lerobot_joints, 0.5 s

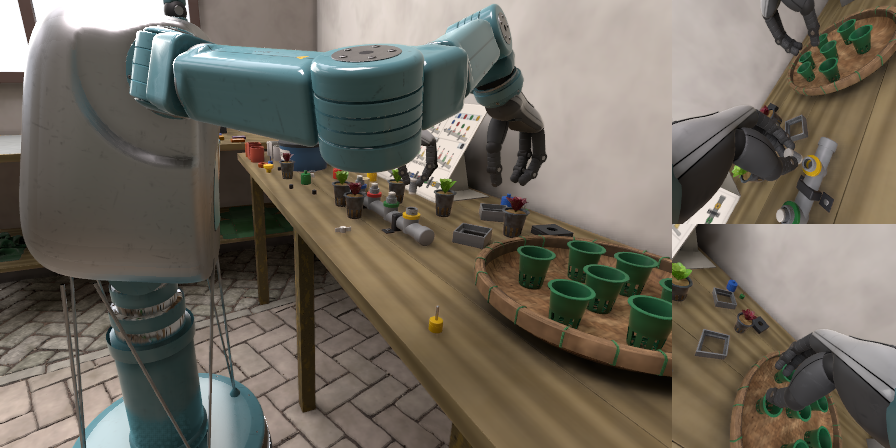R joints 89 65 -62 105 -115 76 -142, 590 -341 933, 0 0 -100, 100 0 0, 30, tips 15 24 125, 24 69 125, 6 69 125. L joints 92 -4 -76 83 46 -81 55, 539 -141 887, 0 0 -100, -88 48 0, 8, tips 15 -36 123, 24 -60 125, 6 -58 125. Torso joints 186. Base. Camera 102 -825 1078, 34 87 -34, 93 -36 1
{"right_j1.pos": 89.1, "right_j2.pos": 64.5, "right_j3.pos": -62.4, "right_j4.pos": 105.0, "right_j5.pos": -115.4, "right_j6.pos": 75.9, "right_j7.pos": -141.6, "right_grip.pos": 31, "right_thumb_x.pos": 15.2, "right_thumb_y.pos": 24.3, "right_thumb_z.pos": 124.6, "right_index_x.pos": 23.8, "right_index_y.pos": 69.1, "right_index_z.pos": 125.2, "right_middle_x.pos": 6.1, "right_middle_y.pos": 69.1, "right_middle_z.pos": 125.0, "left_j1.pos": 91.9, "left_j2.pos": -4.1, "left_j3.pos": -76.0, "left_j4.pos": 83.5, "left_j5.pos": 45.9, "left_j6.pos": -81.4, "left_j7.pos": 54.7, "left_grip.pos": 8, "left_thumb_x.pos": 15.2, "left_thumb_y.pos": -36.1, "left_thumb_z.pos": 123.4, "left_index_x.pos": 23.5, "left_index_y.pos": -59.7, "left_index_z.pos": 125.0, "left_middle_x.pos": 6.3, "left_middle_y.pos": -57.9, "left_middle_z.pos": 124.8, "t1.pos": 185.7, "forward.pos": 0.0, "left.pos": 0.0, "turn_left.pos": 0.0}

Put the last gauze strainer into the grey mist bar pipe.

{"right_j1.pos": 89.0, "right_j2.pos": 64.5, "right_j3.pos": -62.4, "right_j4.pos": 105.1, "right_j5.pos": -115.5, "right_j6.pos": 75.8, "right_j7.pos": -141.6, "right_grip.pos": 31, "right_thumb_x.pos": 15.3, "right_thumb_y.pos": 24.3, "right_thumb_z.pos": 125.1, "right_index_x.pos": 23.8, "right_index_y.pos": 69.3, "right_index_z.pos": 125.1, "right_middle_x.pos": 6.1, "right_middle_y.pos": 68.4, "right_middle_z.pos": 124.9, "left_j1.pos": 94.8, "left_j2.pos": -2.7, "left_j3.pos": -84.8, "left_j4.pos": 83.0, "left_j5.pos": 49.0, "left_j6.pos": -74.3, "left_j7.pos": 59.6, "left_grip.pos": 0, "left_thumb_x.pos": 15.2, "left_thumb_y.pos": -45.1, "left_thumb_z.pos": 121.4, "left_index_x.pos": 22.5, "left_index_y.pos": -54.8, "left_index_z.pos": 123.5, "left_middle_x.pos": 6.0, "left_middle_y.pos": -54.4, "left_middle_z.pos": 122.6, "t1.pos": 186.5, "forward.pos": 0.0, "left.pos": 0.0, "turn_left.pos": 0.0}
